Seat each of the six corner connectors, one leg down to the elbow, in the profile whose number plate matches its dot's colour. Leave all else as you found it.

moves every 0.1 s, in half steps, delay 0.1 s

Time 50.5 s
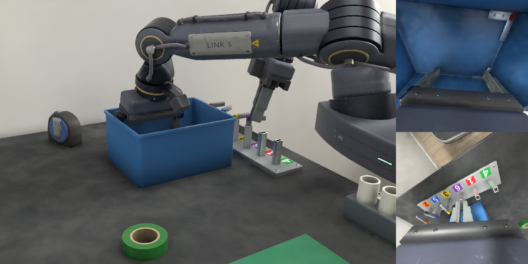C521 R528579471474597496514500401005e566467523 L473593462487597520416500445106e557526430

L515502500
L517500501
R502502501 L514500502501500498460
L514500502501500498460
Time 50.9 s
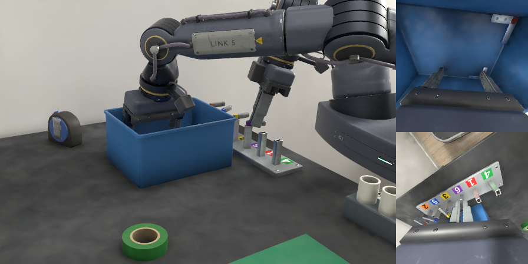C521 R528581471474596497514500401008e566467522 L476593462487597520416500445073e558523427

L514500502500500500460
R502496501 L515502500500500500460e504498484
R502488501 L515500500500500500460e502500486
R503478499 L515500500501500498469
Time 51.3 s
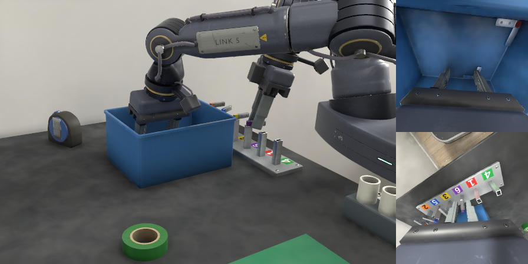C521 R528581472474597497514500401019e566467522 L478593462486597520416499445043e559522424

R503458499 L510498502
R502442501 L504496500
R502442501 L495494491495500496500
R502456501 L488492482490500494500
